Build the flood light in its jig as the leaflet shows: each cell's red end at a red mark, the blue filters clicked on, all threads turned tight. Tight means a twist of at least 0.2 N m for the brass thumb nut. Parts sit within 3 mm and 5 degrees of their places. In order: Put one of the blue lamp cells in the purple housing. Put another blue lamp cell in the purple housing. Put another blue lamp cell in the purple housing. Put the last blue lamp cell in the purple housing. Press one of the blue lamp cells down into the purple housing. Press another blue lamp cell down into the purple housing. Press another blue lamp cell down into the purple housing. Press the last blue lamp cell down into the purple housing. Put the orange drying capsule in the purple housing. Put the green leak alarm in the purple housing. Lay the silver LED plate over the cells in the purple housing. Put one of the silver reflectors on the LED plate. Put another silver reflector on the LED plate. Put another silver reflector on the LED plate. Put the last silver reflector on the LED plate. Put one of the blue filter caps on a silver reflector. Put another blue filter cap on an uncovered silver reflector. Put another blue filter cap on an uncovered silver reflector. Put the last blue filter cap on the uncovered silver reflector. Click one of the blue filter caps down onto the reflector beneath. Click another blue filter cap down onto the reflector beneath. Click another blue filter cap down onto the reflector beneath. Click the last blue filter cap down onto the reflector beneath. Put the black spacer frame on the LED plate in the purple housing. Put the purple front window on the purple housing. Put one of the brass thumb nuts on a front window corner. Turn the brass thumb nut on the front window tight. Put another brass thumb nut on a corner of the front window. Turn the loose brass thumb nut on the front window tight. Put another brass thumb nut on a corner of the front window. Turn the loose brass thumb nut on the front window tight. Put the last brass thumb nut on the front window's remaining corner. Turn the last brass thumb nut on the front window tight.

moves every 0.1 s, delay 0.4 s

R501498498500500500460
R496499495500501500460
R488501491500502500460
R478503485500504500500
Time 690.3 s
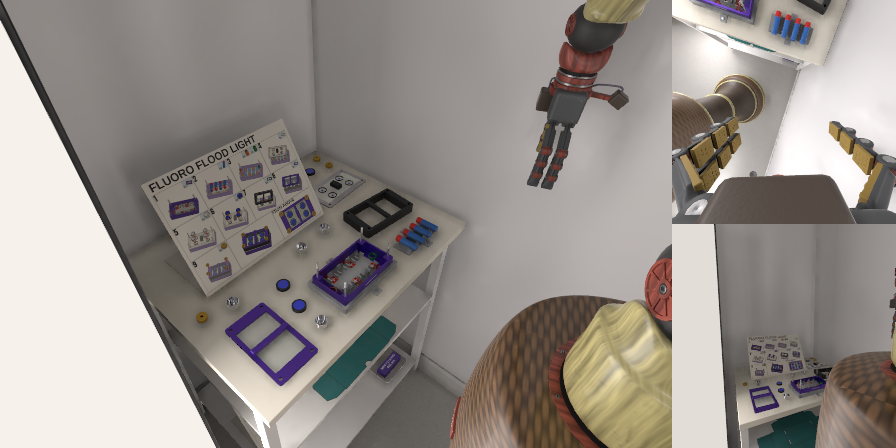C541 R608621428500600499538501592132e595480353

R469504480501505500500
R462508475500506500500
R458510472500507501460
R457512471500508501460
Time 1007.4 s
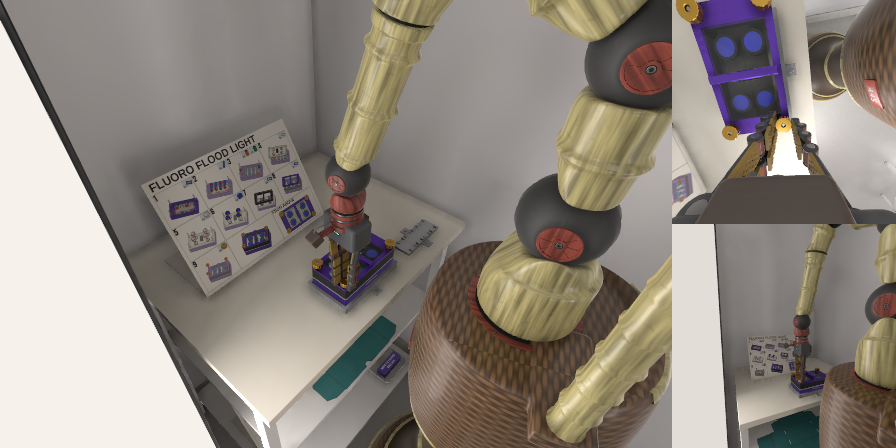C541 R507673398501600499558499418023e541507380

R502498499501467500500
R502498500500449501500
R502499500500441500500
R501499501500440500500
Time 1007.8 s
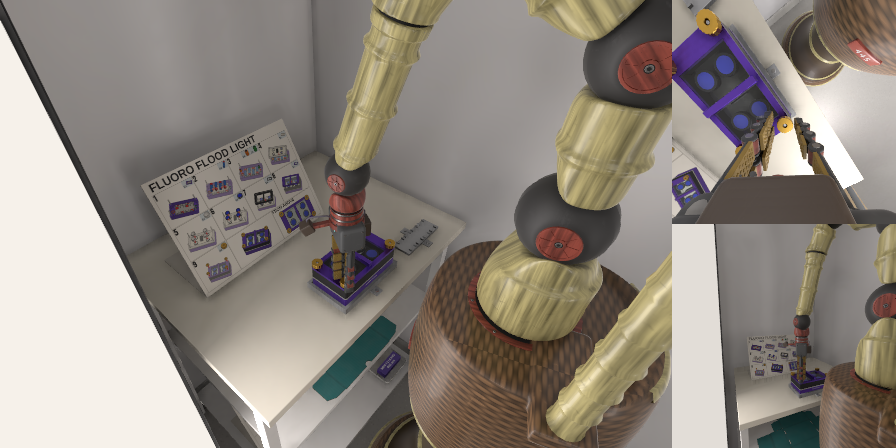C541 R507673399501600499530499405033e540508380

R501499500500439500500
R501499500500439500500
R501499500500439500500
R501498501500439500500
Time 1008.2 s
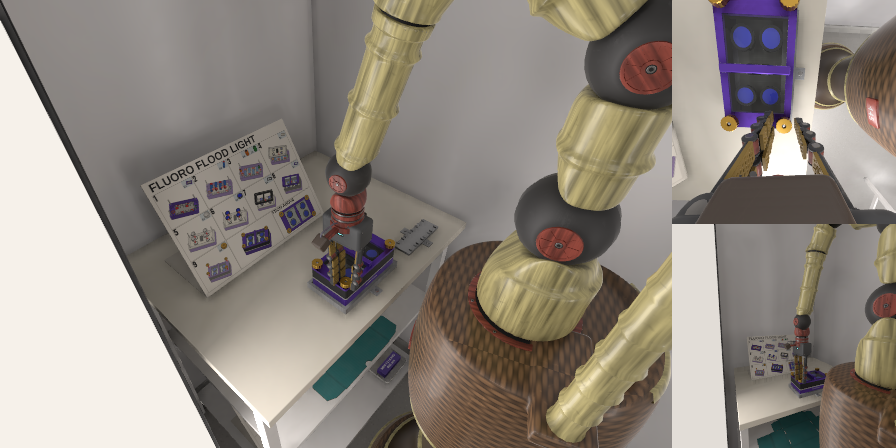C541 R507673399501600500586499449033e541507380

R501498501500439500500
R501499500500440500500
R501499500500440500500
R501499501500439500500
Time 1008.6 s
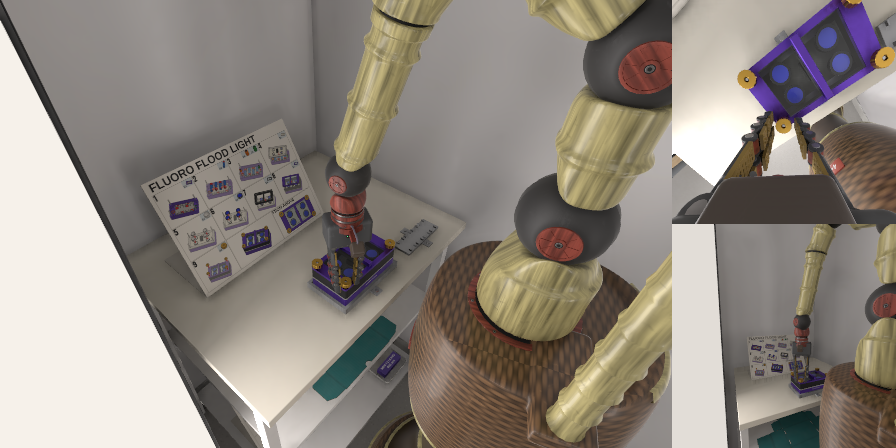C541 R507673399501600500593499536033e540507380

R501498501500439500500
R500498500500439500500
R500498500500439500500
R501499500500439500500
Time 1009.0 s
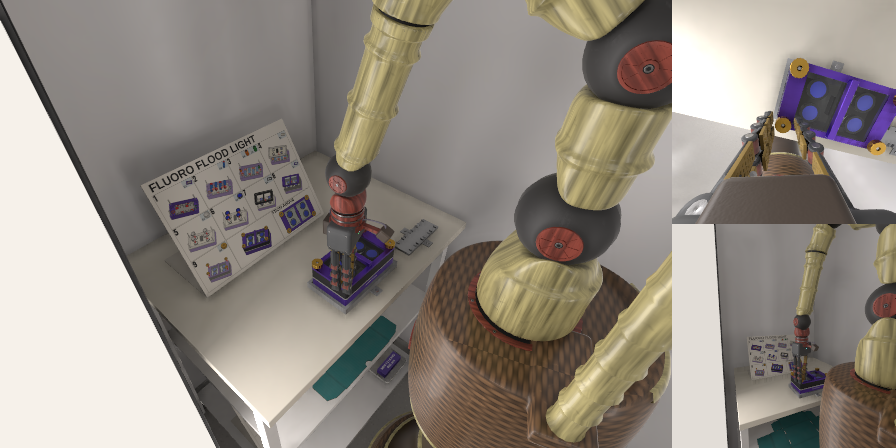C541 R507673399501600500530500595033e540507380

R501499500500440500500
R501499500500440500500
R501498500500439500500
R501498500500441500480
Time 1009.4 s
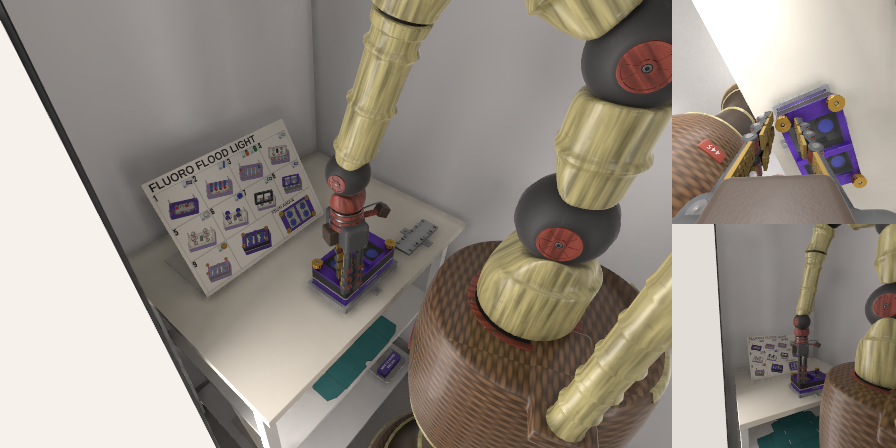C541 R507673399501600500444501583033e540507380

R501499500500450500500
R501499499500463500500
R501499500500480500500
R501498500500493500500
